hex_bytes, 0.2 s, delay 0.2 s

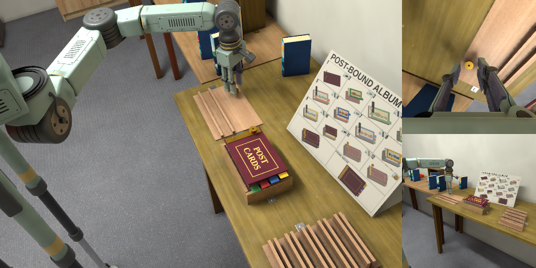R -6 773 970, 0 100 0, -66 0 -75, 36. Camera 817, -11 71 70, 99 15 0

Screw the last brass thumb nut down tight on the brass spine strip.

8037FF830800800800B2D
